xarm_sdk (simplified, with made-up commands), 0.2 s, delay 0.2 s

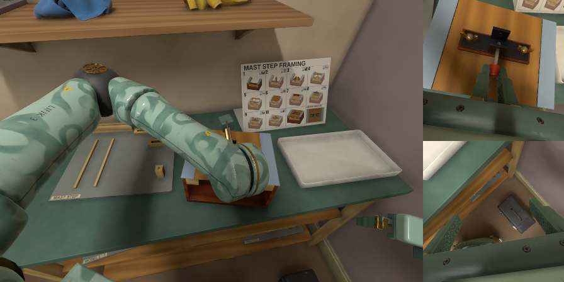R 442 -311 103, 42 1 -91, 0 -100 -1, 110. L 453 80 172, 63 16 -76, 25 -97 0, 14. Base. Head 20 46. Camera 164 27 552, 65 24 -72, 34 -94 0
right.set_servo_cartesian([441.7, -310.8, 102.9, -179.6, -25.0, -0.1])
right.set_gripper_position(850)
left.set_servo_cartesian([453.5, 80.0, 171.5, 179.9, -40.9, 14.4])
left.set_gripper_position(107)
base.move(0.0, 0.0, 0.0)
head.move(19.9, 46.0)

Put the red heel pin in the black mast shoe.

right.set_servo_cartesian([441.8, -310.9, 102.7, -179.6, -25.0, -0.1])
left.set_servo_cartesian([462.2, 82.6, 171.1, 180.0, -40.7, 14.4])
left.set_gripper_position(1)
base.move(0.1, -0.2, 0.0)
